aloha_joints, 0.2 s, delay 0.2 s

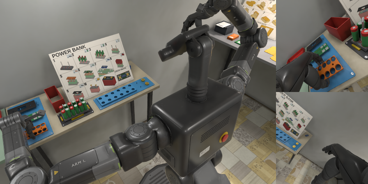R joints 138 68 -69 116 -79 110 -130, 359 -298 339, 0 0 -100, 100 0 0, 96, tips 15 -12 123, 21 106 124, 4 106 125, -13 107 122, -28 104 102. L joints 85 85 -78 85 89 -49 0, 516 551 24, 3 0 -100, -100 0 -3, 54, tips 15 -11 124, 23 -80 125, 6 -80 126, -10 -40 66, -22 -39 60. Torso joints 186. Base. Camera -220 412 761, 62 -40 -67, -56 -83 -2
[1.480, 1.480, -1.363, 1.487, 1.549, -0.855, 0.003, 0.56, 0.015, -0.011, 0.124, 0.023, -0.080, 0.125, 0.006, -0.080, 0.126, -0.010, -0.040, 0.066, -0.022, -0.039, 0.060, 2.400, 1.181, -1.202, 2.022, -1.381, 1.917, -2.264, 1.00, 0.015, -0.012, 0.123, 0.021, 0.106, 0.124, 0.004, 0.106, 0.125, -0.013, 0.107, 0.122, -0.028, 0.104, 0.102, 0.186, 0.000, 0.000, 0.000]

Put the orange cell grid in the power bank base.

[1.488, 1.479, -1.354, 1.486, 1.549, -0.873, 0.002, 0.40, 0.015, -0.016, 0.124, 0.023, -0.079, 0.125, 0.006, -0.078, 0.126, -0.010, -0.040, 0.062, -0.021, -0.040, 0.056, 2.400, 1.181, -1.201, 2.022, -1.381, 1.917, -2.264, 1.00, 0.015, -0.012, 0.123, 0.021, 0.106, 0.124, 0.004, 0.106, 0.125, -0.013, 0.107, 0.122, -0.028, 0.104, 0.102, 0.186, 0.000, 0.000, 0.000]
